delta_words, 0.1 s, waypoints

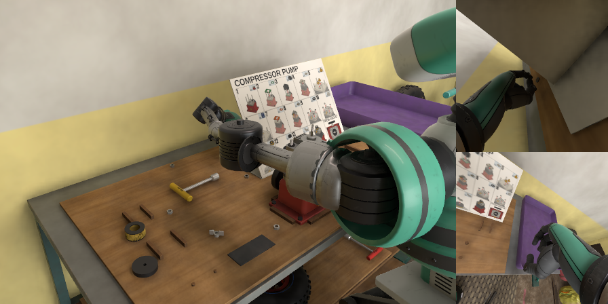R 600 294 1054, -1 100 0, -33 0 94, 12, tips 17 28 107, 18 66 108, 6 43 74, -10 41 66, -21 38 59. L 13 550 1171, -8 89 45, -79 23 -58, 0, tips 33 -78 95, 28 -110 121, 5 -40 64, -10 -37 59, -22 -37 54. Base. Camera 578, 0 46 89, 100 -1 0

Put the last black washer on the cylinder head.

R right 0 open 1t499499500i500500500m500500500r500500499l500500500 L down 8 near 2 ccw 1i500500500m500500500r500500501l500501500 B500499500
